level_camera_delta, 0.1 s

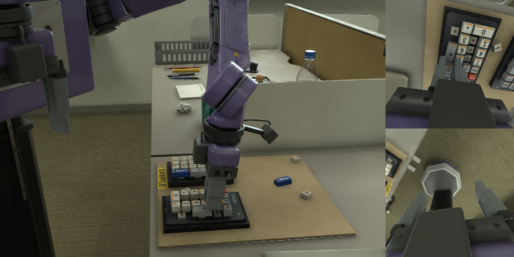R -205 196 420, 0 100 0, -57 0 -82, 94. L 34 406 597, -12 99 -1, -9 0 100, 16. Base. Camera 466, 0 40 91, 100 1 0

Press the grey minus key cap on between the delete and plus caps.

R500500500 L500506500500500500499 B500500500
